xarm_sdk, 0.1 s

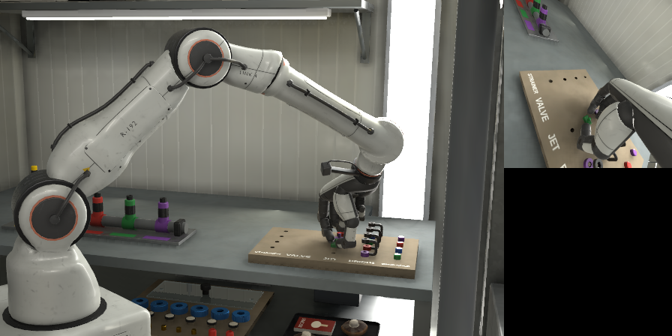R 682 -115 23, -1 1 -100, 43 90 0, 13, tips 24 42 154, 25 91 157, 9 62 105, -14 57 94, -30 55 84. Base. Camera -445 -993 472, 69 70 -19, 71 -70 1
arm.set_servo_cartesian([682.1, -114.7, 22.5, 179.8, -0.6, 154.8])
arm.set_gripper_position(82)
arm.move_thumb(24.4, 42.1, 154.3)
arm.move_index(24.8, 91.3, 156.7)
arm.move_middle(9.2, 61.8, 105.3)
arm.move_ring(-14.4, 57.1, 93.7)
arm.move_little(-30.2, 55.0, 84.0)
base.move(0.0, 0.0, 0.0)

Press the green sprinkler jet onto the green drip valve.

arm.set_servo_cartesian([682.0, -115.1, 22.1, 179.8, -0.4, 154.7])
arm.set_gripper_position(79)
arm.move_thumb(24.5, 42.5, 154.4)
arm.move_index(24.8, 90.6, 156.6)
arm.move_middle(9.1, 61.5, 104.7)
arm.move_ring(-14.5, 57.3, 93.1)
arm.move_little(-29.8, 55.1, 84.2)
base.move(-0.2, 0.0, 0.0)
